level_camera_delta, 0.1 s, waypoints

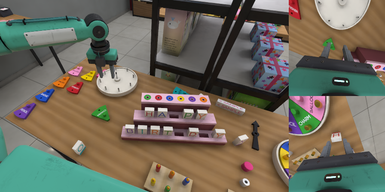R 598 510 -51, -1 100 -1, 71 0 -71, 42. L -168 405 497, -2 100 0, 100 2 -6, 42. Base. Camera 1391, 0 74 67, 100 0 0

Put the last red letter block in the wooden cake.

R500501500 L500500500501500500500 B500500500
